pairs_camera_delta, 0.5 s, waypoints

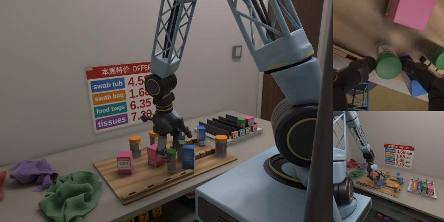R 16 155 924, 13 89 43, 44 -44 78, 38, tips 0 -33 175, 30 112 167, 0 28 177, -30 118 162. Camera 499, -4 -96 -28

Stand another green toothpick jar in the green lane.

position x=+18 y=-103 z=-4 rotation rx=-2.0 ry=-9.1 rz=-3.4 grip=-15 thumb thumb_x=+0 thumb_y=+9 thumb_z=-2 index index_x=+0 index_y=-3 index_z=+2 middle middle_x=+0 middle_y=-12 middle_z=-4 ring ring_x=+0 ring_y=-15 ring_z=+10
